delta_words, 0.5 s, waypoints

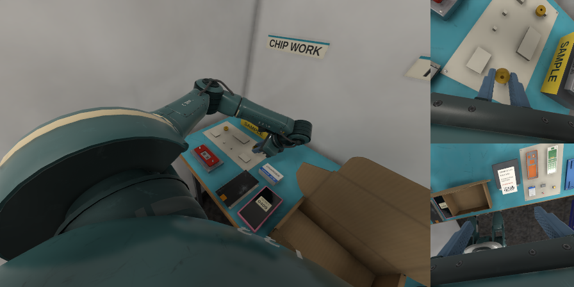R 427 95 -73, 0 100 0, 62 0 -79, 110. L 181 445 439, -37 80 47, 56 -21 80, 25. Base. Head 52 44. Camera 502, 0 69 72, 100 0 0

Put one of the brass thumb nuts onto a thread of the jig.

R right 0 L left 89 up 4 near 28 ccw 38 tipright 26 close 4 B500500500 E499500
